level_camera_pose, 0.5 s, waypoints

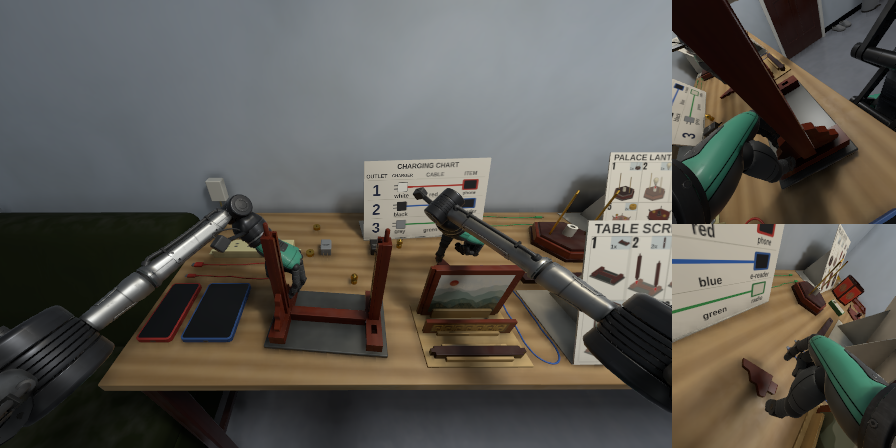R 325 462 492, 1 100 3, 94 -2 35, 47, tips 15 4 124, 15 89 126, 6 43 74, -10 40 66, -21 39 60. L -118 466 371, -2 98 -20, -99 1 11, 10, tips 15 -32 124, 24 -58 125, 6 -57 126, -10 -41 56, -22 -42 51. Base. Head 0 30. Camera 1334, 0 59 81, 100 0 0
R581615373501600503594498535047t500500500i500500500m500500500r500500500l500500500 L470617343498598480401501511010t500500500i500500500m500500500r500500500l500500500 B500500500 E500500

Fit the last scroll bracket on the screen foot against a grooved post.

R581617373503600502594497535047 L474598345501598482401503512033t500509500i500487500m500487499r500501506l500501503
